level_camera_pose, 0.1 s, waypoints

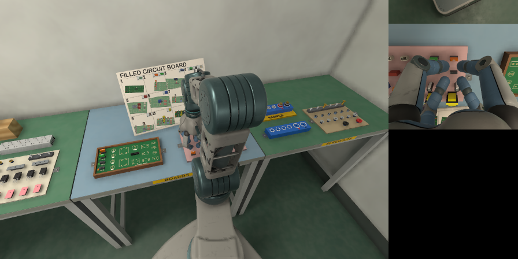R -4 592 508, -1 100 0, -86 -1 51, 27, tips 0 -23 157, 23 0 158, 0 23 157, -23 0 158. Base. Head -37 45. Camera 1436, 0 71 70, 100 0 0
R499648377499600500414499551027t500500500i500500500m500500500r500500500 B500500500 E500500

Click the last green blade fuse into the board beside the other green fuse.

R507648378500600500414500551027t500499500 E501500
